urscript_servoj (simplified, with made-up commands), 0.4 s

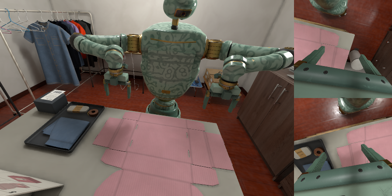R joints 111 65 -99 134 124 -104 102, 390 -254 891, 0 0 -100, 1 100 0, 110. L joints 111 65 -100 133 123 -104 100, 393 255 889, -1 0 -100, 1 100 0, 110. Torso joints 224. Base. Camera 967 -8 1266, -83 -13 -54, -17 98 4
right: servoj([1.9333, 1.1353, -1.7282, 2.3412, 2.1561, -1.8163, 1.7767])
right: rq_move(0)
left: servoj([1.9404, 1.1286, -1.7437, 2.3268, 2.1552, -1.8109, 1.7537])
left: rq_move(0)
set_torso([0.224])
set_base([0.000, 0.000, 0.0000])

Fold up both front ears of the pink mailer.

right: servoj([1.9713, 1.1687, -1.6886, 2.4093, 2.1835, -1.8520, 1.8300])
left: servoj([1.9767, 1.1627, -1.7003, 2.3960, 2.1830, -1.8483, 1.8085])
set_torso([0.181])
